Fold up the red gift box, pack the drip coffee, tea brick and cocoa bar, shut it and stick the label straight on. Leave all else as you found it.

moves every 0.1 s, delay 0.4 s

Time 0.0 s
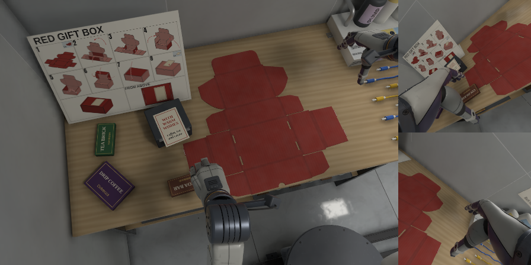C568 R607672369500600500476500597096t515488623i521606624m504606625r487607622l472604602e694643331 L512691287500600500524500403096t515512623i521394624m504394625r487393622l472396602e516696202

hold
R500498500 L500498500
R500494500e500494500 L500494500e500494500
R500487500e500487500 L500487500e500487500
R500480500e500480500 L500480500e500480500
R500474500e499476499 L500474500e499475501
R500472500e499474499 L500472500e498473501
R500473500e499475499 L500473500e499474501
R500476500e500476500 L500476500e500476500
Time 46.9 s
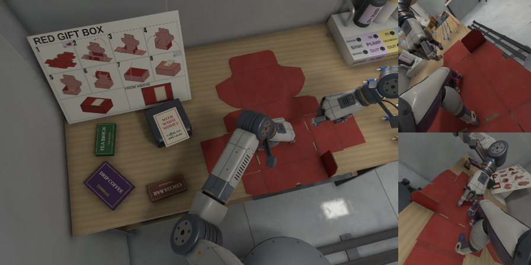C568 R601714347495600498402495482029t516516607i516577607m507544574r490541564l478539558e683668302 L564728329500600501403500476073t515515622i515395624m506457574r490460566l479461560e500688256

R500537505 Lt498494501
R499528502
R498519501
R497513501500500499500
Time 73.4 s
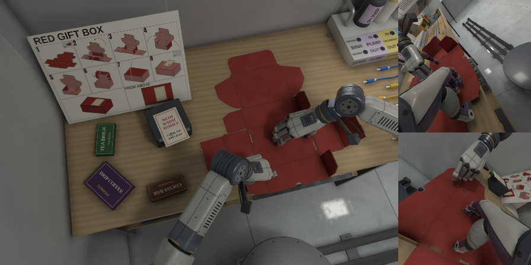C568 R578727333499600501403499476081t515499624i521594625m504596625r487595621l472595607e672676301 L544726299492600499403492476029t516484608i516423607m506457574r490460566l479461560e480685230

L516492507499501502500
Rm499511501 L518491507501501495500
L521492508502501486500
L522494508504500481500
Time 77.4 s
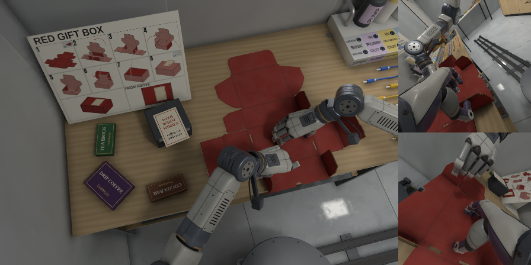C568 R578727333499600501403499476081t515498624i521592625m504595625r487595621l472595607e671676302 L559716303518598505405519476029t516484607i516423607m506457574r490460566l479461560e484688231

L494505502498500505500t500497500i500505500
L494505502499500505500t500498500i500505500
L495506502499500504500i500505500
L495506502499500505500t501499500i501505500
L495505502498500505500t501496500i501505500
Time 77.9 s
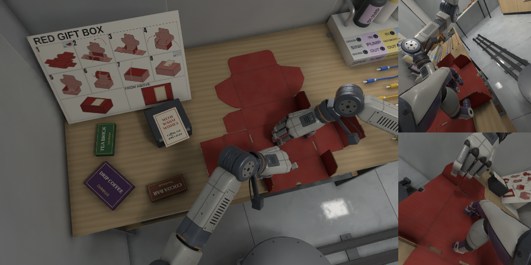C568 R578727333499600501403499476081t515498624i521592625m504595625r487595621l472595607e671676302 L558717302514599504404514476022t516479606i517428607m506457574r490460566l479461560e483688232

L495505502498500505500i501505500
L494505501498500504500t500496500i500505500
L494505501499500504500t500496500i500505500
L494505502499500504500t500496500i500505500
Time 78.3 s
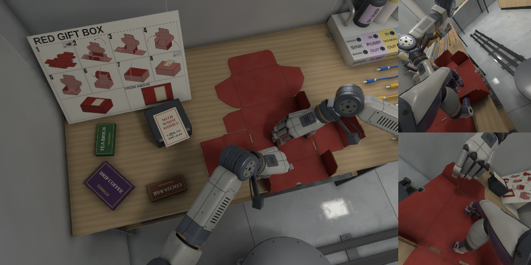C568 R578727333499600501403499476081t516498624i521592625m504595625r487595621l472595607e671676302 L556718302509600503404509475017t516477606i517433608m506457574r490460566l479461560e483687232

L497504502499500503500t501496500i501505500
L498503502499500502500t501496500i501505500
Lt500496500i500505500
Lt500496500i500505500
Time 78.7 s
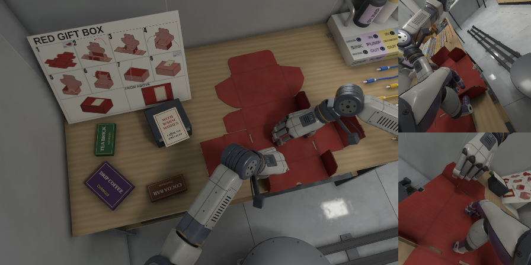C568 R578727333499600501403499476081t516498624i521592625m504595625r487595621l472595607e671676302 L553720302502600501403502475009t517472606i518440608m506457574r490460566l479461560e483686233

L500501502t500496500
Lt500496500i500503500
L499500504499500499500t501497498i501503498l500500499
L499499507497500499500t501491494i502509494m500500497r500500497l501500497
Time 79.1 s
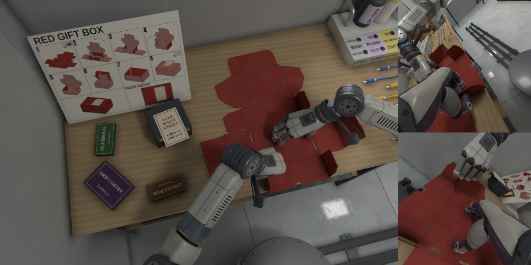C568 R578727333499600501403499476081t516498624i521592625m504595625r487595621l472595607e671676302 L553721302500600500403500475001t518467606i519446608m506457574r490460566l479461560e483686234

L497498511496500499500t502485490i503514489
L497497515495500499500t502483489i503515488r500500497
L494497519494500498500t502481489i504516488m500500497r500500497l501500497
L493498523492500498500m500500497r500500497
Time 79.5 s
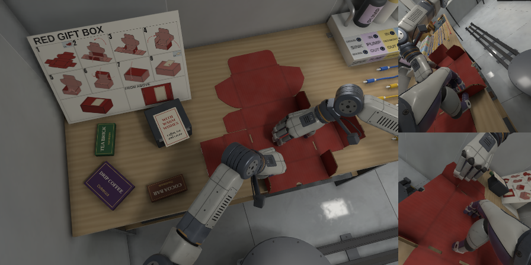C568 R578727333499600501403499476081t516498624i521592625m504595625r487595621l472595607e671676302 L553720302500600500403500475000t518465607i519449607m506456574r490460566l478461560e483686235

L492501526491500498500m500500497r500500497
L492504527491499498500m500500497r500500497l500500498
L492508526491499498500
L492511524492500498500m500500497r500499497l500500498
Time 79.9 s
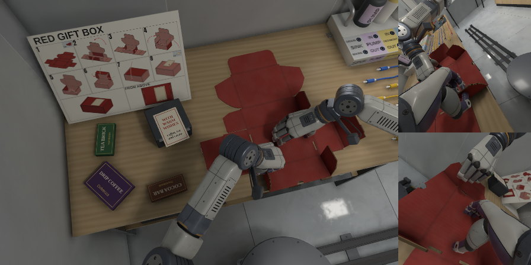C568 R578727333499600501403499476081t515498624i520592625m504595625r487595621l472595607e671676302 L552719306502600493403500476000t518464606i520450607m506456571r490460562l479461556e485685241

L493513521493500499500
L495512516494500499500m500500497l500499498
L497509511
L498506506m500500497r499499499
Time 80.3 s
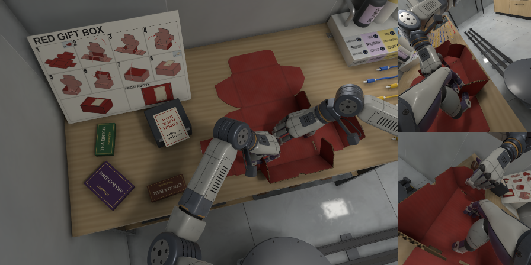C568 R578727333499600501403499476081t515498624i520592625m504595625r487595621l472595607e671676302 L550720314505598481403500475000t518464606i519450607m506456568r491460559l479461554e489684249

L499501500502500501500
L500497495504499502500t500485491i503512491l500499500
L502494489507499502500t500495497i501505497m500500501r501500500
L503493485508500502500t500501500i500499500l500501500
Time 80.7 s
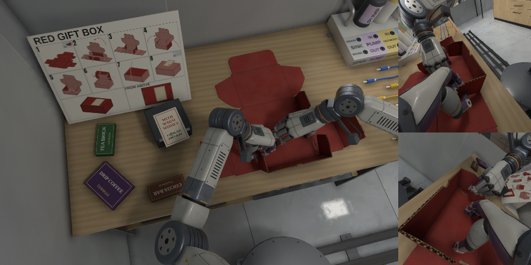C568 R578727333499600501403499476081t515498624i520592625m504595625r487595621l472595607e671676302 L549722318507597475403500476000t519464606i519450607m506455565r491459557l479460552e492684253

L504495485507500502500t500504500i499497500l500501500
L503497488505500502500t500501500i500499500
L502499494t500503500i500498500
Lt499508500i498488500m500500502r499501502l501500502
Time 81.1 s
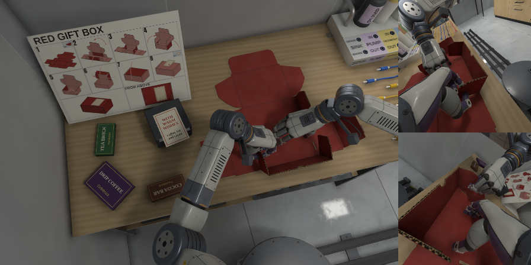C568 R578727333499600501403499476081t516498624i520592625m504595625r487595621l472595607e671676302 L550720315505598481403500475000t520464606i519450607m506455563r490459556l478459552e488684248

Lt498518503i498480500r500503503l501501505
Lt497516501i497477500m500502505r499501506
Lt497509500m500500506
Lm500500506r499500503l500500502
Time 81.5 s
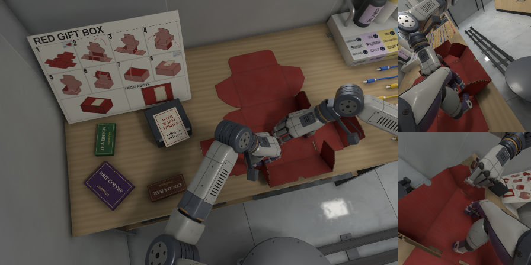C568 R578727333499600501403499476081t516498624i520592625m504595625r487595621l472595607e671676302 L551719311503599487403500475001t520467606i519448607m506455564r491459557l478460552e486685244

Lt499500499m500500505r500500502l500500502
L498500503r500500502
L492490506501500500500l500500502
L484481512r500500502
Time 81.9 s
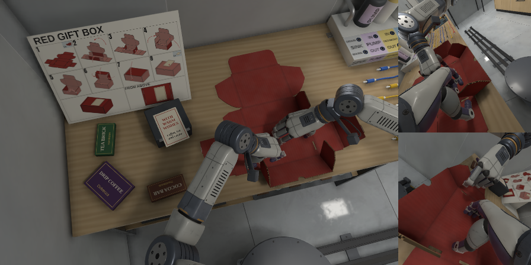C568 R578727333499600501403499476081t516498624i520592625m504595625r487595621l472595607e671676302 L551719311503599487403500475028t516483607i516424607m506456570r490460562l479461556e486685244

L477482526503500499500r500499502
L474492540504500498500
L473500550505500498500
L473502552506500499500
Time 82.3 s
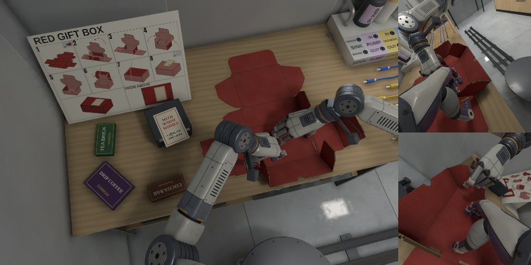C568 R578727333499600501403499476081t516498624i520592625m504595625r487595621l472595607e671676302 L549717311503599488403500475029t516483607i516423607m506456574r490460564l479461559e485683245

L473503552506500499500
L473504550506500499500
L477514544505500499500
L482525535504499500500
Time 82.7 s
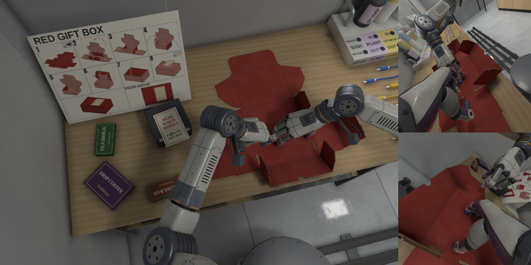C568 R578727333499600501403499476081t516498624i520592625m504595625r487595621l472595607e671676302 L540713326505600493403503475029t516483607i516423607m506456574r490460566l479461559e487679253

L489535521503499500500
L495537511
L499532504
L501525502
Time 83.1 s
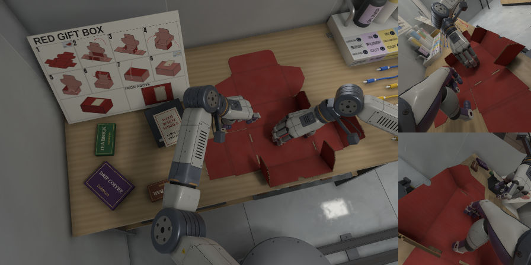C568 R578727333499600501403499476081t516498624i520592625m504595625r487595621l472595607e671676302 L531716343507600500403507476029t516483607i516423607m506456574r490460566l479461559e492676262

L502518502
L503513502
L505508503
L507505504
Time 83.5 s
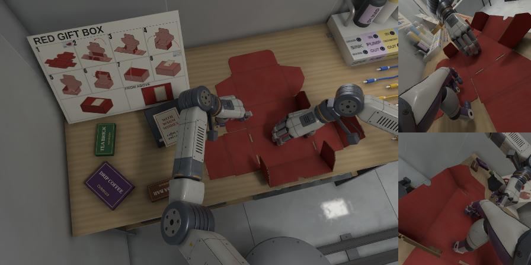C568 R578727333499600501403499476081t516498624i520592625m504595625r487595621l472595607e671676302 L529727347507600502403507475029t516483607i516423607m506456574r490460566l479461559e496678263

L506502504
hold
hold
L503503502
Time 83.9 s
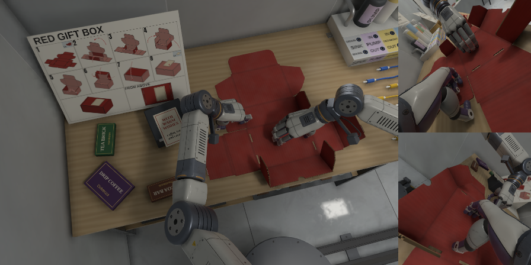C568 R578727333499600501403499476081t516498624i520592625m504595625r487595621l472595607e671676302 L531731347507600502403507475029t516483607i516423607m506456574r490460566l479461559e498679264

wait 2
L504501503499501501500t500498499
L504499504499501502500
L505496505498501504500t500497499
L505494504498501504500t499497499
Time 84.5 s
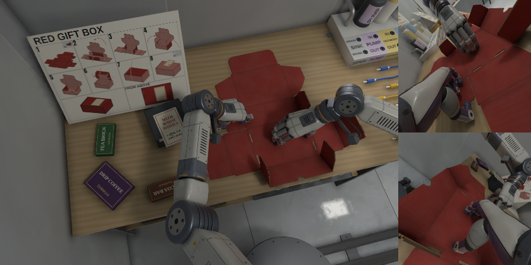C568 R578727333499600501403499476081t516498624i520592625m504595625r487595621l472595607e671676302 L531731347506600502403507475030t516485607i516423607m506456574r490460566l479461559e498679264

L506492504498501506500
L507492504498501506500t498496498
L508490504498500507500
L509490504498500508500t497495497
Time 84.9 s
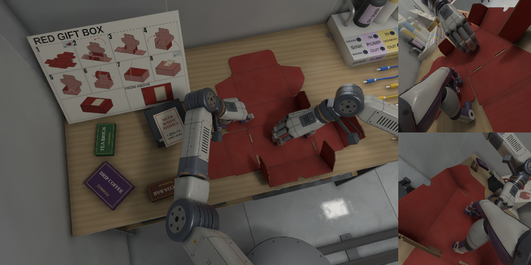C568 R578727333499600501403499476081t516498624i520592625m504595625r487595621l472595607e671676302 L531730347502600500403502476031t517485608i516423607m506456574r490460566l479461559e498678265

L510491505498500508500
L511492505498501508500t497495497
L513492506497501508500
L515492505497501507500
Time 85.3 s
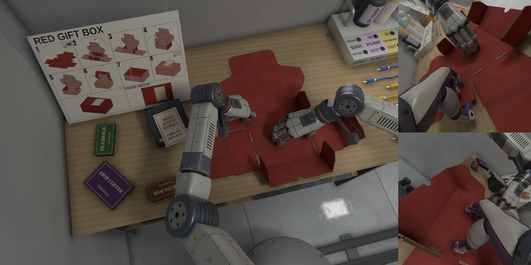C568 R578727333499600501403499476081t516498624i520592625m504595625r487595621l472595607e671676302 L532726348493600498403492476031t517485608i516423607m506456574r490460566l479461559e498676267

L517491506499500502500
L519491507501500494500
L521492507503501486500t497496497
L522495507504501481500
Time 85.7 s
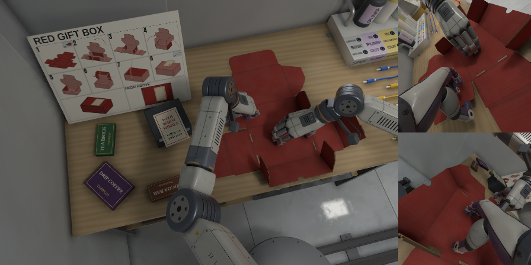C568 R578727333498600501403499476081t516497624i520591625m504595625r487595621l472595607e671676302 L534722348482598496405481476029t517484607i516423607m506456574r490460566l479461559e499673271

L522500507504501479500
L520504508504500478500t497499499
L518506508505500478500t498502500
L517508508505500478500t499504501
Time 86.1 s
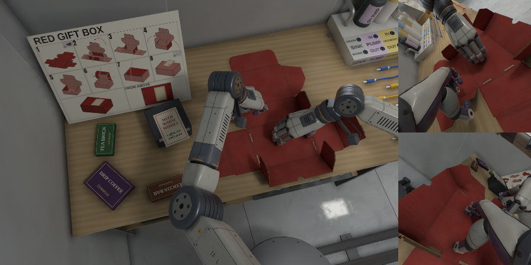C568 R578727333498600501403499476081t516498624i520592625m503595625r487595621l472595607e671676302 L541716350494600500403494476026t516481605i516423607m506456574r490460566l479461559e500674271

L517505507505500478500t500504501
L515505506505500479500t501504501
L515510505505500480500
L514514505504500483500t501503500
